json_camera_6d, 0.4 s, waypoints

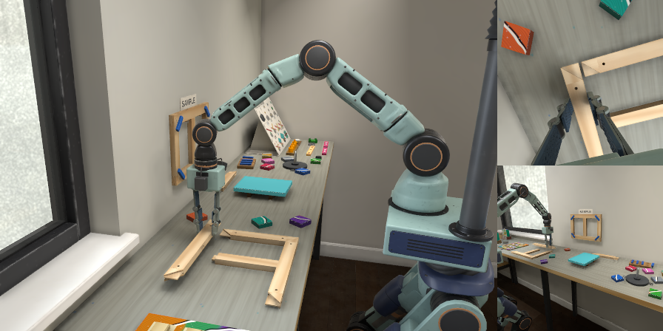R -121 179 1185, -1 96 27, 97 7 -24, 33. Base. Camera 1362, 1 -96 -28
{"arm": {"position": [-0.121, 0.179, 1.185], "rotation": [0.248, -0.262, 0.933, 0.969, 0.074, -0.237], "gripper": 0.033}, "base": [0.000, 0.000, 0.000]}

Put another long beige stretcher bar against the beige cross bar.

{"arm": {"position": [-0.120, 0.195, 1.189], "rotation": [0.247, -0.260, 0.934, 0.969, 0.074, -0.235], "gripper": 0.024}, "base": [0.000, 0.000, 0.000]}
